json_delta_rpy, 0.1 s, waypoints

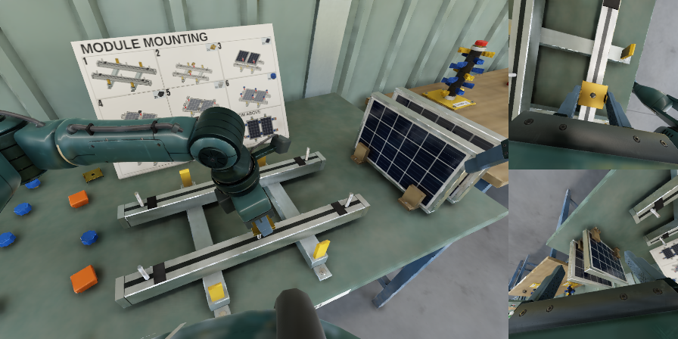R 437 -352 259, 51 -1 -86, 0 100 -1, 110. L 375 40 137, 15 -25 -96, -87 -50 0, 46. Base. Head 8 43. Camera 111 12 508, 72 11 -68, 15 -99 0

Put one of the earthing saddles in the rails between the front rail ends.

{"right": {"position": {"x": -0.1, "y": 0.1, "z": 0.4}, "rotation": {"roll": -0.2, "pitch": -0.3, "yaw": 0.3}}, "left": {"position": {"x": -1.0, "y": -0.6, "z": -4.5}, "rotation": {"roll": 0.2, "pitch": -0.1, "yaw": 0.3}, "grip": 0.33}, "base": {"forward": -0.1, "left": -0.1, "turn_left": 0.0}, "head": {"pan": -0.2, "tilt": 0.0}}
